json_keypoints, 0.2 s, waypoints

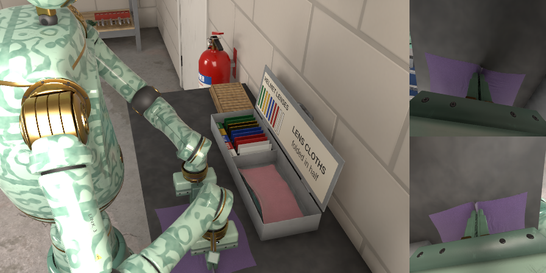R 328 -288 13, 0 -1 -100, -100 2 0, 2. L 330 -92 13, 0 0 -100, 100 -1 0, 2. Base. Camera 154 -893 861, 20 78 -59, 97 -24 0
{"right": {"points": [327.5, -287.5, 133.2, 338.8, -288.5, 13.2, 316.6, -288.1, 13.2]}, "left": {"points": [330.5, -91.4, 133.4, 341.3, -91.8, 13.4, 319.1, -91.6, 13.4]}, "base": [0.0, 0.0, 0.000]}

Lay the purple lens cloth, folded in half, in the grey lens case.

{"right": {"points": [326.5, -288.5, 136.8, 340.7, -288.8, 16.9, 315.2, -288.3, 16.6]}, "left": {"points": [331.1, -90.6, 139.0, 343.4, -90.9, 19.0, 318.2, -90.9, 19.0]}, "base": [0.0, -0.1, 0.000]}
